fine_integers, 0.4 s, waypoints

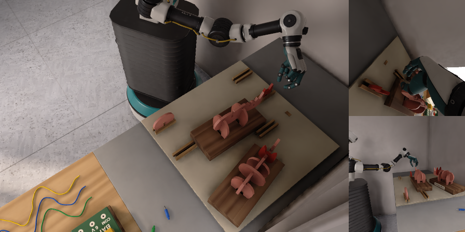R 704 -314 156, -23 -41 -88, 86 -51 1, 24, tips 15 27 124, 24 66 125, 6 66 125, -10 40 65, -21 39 60. Base. Camera 617 -1078 1008, -24 46 -85, 91 41 -3
70361,-31353,15552,24573,13966,-6102,2378,1478,2733,12382,2381,6596,12549,627,6626,12507,-989,3986,6548,-2103,3857,5960,0,0,0

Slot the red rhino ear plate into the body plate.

68442,-26236,12145,23206,13282,-8365,2399,1478,2743,12382,2380,6601,12547,627,6617,12508,-998,3991,6566,-2021,3777,5940,-43,25,0
